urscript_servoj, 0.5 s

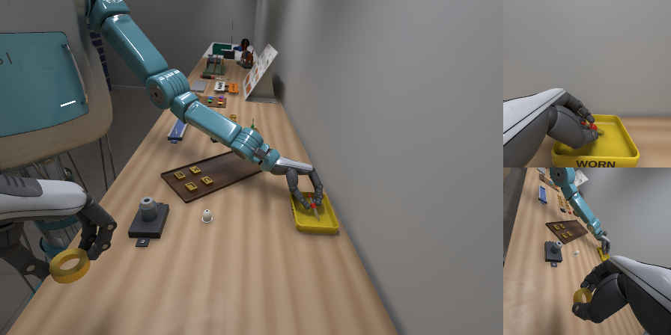R joints 107 44 -125 87 -44 39 122, 513 -197 156, 0 0 -100, 29 96 0, 29, tips 16 24 124, 21 66 125, 4 70 125. L joints 46 3 -10 36 -30 -15 93, 732 226 34, 63 -40 -67, -67 -71 -20, 9, tips 14 -35 124, 21 -62 126, 4 -55 125. Torso joints 386. Base. Camera 776 -279 423, -33 78 -53, 89 45 9
servoj([1.8671, 0.7724, -2.1738, 1.5130, -0.7680, 0.6837, 2.1293]) # right
rq_move(178) # right
set_thumb([0.016, 0.024, 0.124]) # right
set_index([0.021, 0.066, 0.125]) # right
set_middle([0.004, 0.070, 0.125]) # right
servoj([0.8037, 0.0499, -0.1727, 0.6329, -0.5156, -0.2703, 1.6314]) # left
rq_move(232) # left
set_thumb([0.014, -0.035, 0.124]) # left
set_index([0.021, -0.062, 0.126]) # left
set_middle([0.004, -0.055, 0.125]) # left
set_torso([0.386])
set_base([0.000, 0.000, 0.0000])

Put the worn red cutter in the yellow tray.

servoj([1.8679, 0.7727, -2.1741, 1.5139, -0.7684, 0.6836, 2.1300]) # right
rq_move(216) # right
set_thumb([0.016, 0.037, 0.121]) # right
set_index([0.020, 0.060, 0.124]) # right
set_middle([0.004, 0.063, 0.123]) # right
servoj([0.8029, 0.0505, -0.1732, 0.6345, -0.5146, -0.2714, 1.6308]) # left
rq_move(196) # left
set_thumb([0.015, -0.029, 0.124]) # left
set_index([0.021, -0.066, 0.126]) # left
set_middle([0.004, -0.065, 0.125]) # left
set_base([0.000, 0.000, 0.0001])
